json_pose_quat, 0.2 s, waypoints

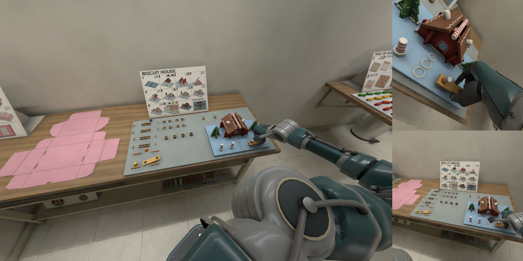R 193 -599 57, -9 -13 -99, 85 -52 -1, 12, tips 15 26 125, 15 63 126, 6 44 67, -10 42 60, -21 41 54. Base. Head -43 49. Camera 106 -59 632, 48 -45 -75, -68 -73 0
{"arm": {"position": [0.193, -0.599, 0.057], "rotation": [0.036, 0.869, 0.489, -0.073], "gripper": 0.012, "thumb": [0.015, 0.026, 0.125], "index": [0.015, 0.063, 0.126], "middle": [0.006, 0.044, 0.067], "ring": [-0.010, 0.042, 0.060], "little": [-0.021, 0.041, 0.054]}, "base": [0.000, 0.000, 0.000], "head": [-0.750, 0.849]}

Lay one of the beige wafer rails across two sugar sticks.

{"arm": {"position": [0.193, -0.599, 0.059], "gripper": 0.011, "middle": [0.006, 0.044, 0.068], "little": [-0.021, 0.040, 0.053]}, "head": [-0.748, 0.849]}
